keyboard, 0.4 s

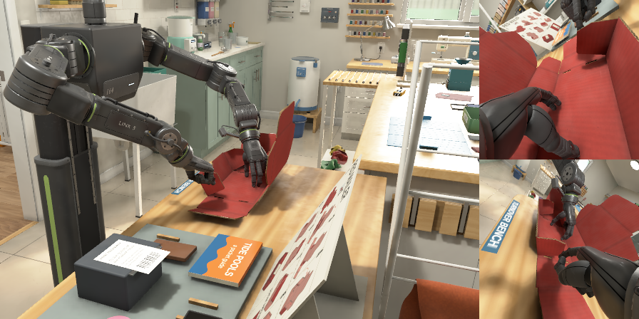R -99 479 1070, 5 100 4, 78 -6 62, 0, tips 28 65 79, 24 93 101, 4 34 54, -8 31 49, -19 31 46. L 45 521 1255, 1 100 -1, -33 2 94, 70, tips 12 2 105, 20 -80 105, 5 -81 105, -8 -34 55, -18 -33 50. Base. Camera 535, 1 34 94, 100 -2 0

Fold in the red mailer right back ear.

R> d34 f7 s54 i5 e12 l8 L> z8
